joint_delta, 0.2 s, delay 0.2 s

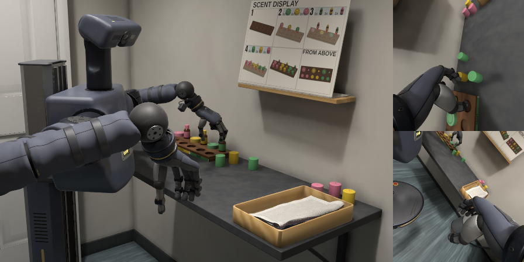R joints 83 105 -63 131 128 -75 -39, 304 -323 973, 0 0 -100, 39 92 0, 62, tips 15 9 125, 21 85 125, 4 85 126, -13 86 122, -27 88 109. L joints 108 119 -96 132 76 -66 0, 343 485 900, 4 24 -97, -98 18 0, 55, tips 15 -12 124, 24 -82 125, 6 -82 125, -10 -40 66, -21 -39 60. Torso joints 570. Base. Camera 436 -1190 1342, -9 97 -24, 100 9 1

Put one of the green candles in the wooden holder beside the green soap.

R499501498501499502498501t500500500i500500500m500500500r500500500l500500500 L510433448525418502630501t500500500i500500500m500500500r500500500l500500500 T501 B500500500
